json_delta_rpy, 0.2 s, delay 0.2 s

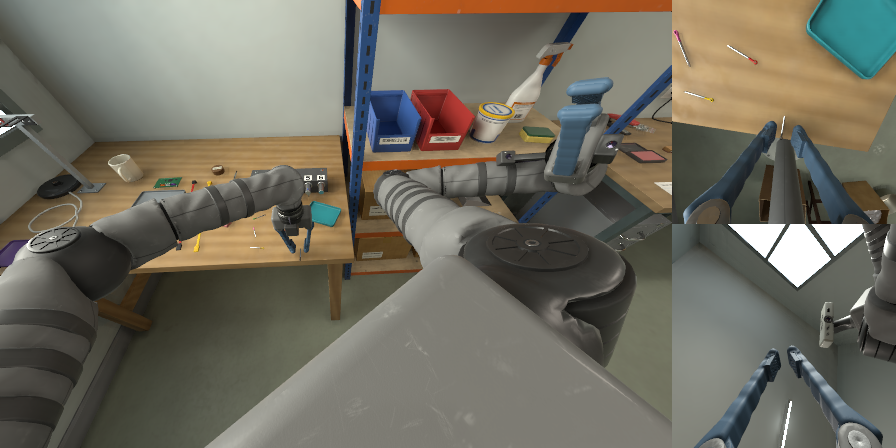R 130 -438 509, 14 75 65, -36 65 -67, 12. L 457 -183 38, -1 0 -100, -54 -84 1, 24. Camera 81 -46 621, 51 -38 -78, -60 -80 0

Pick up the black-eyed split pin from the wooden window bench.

{"right": {"position": {"x": 50.5, "y": 9.4, "z": -10.3}, "rotation": {"roll": -13.2, "pitch": 4.4, "yaw": -8.9}}}
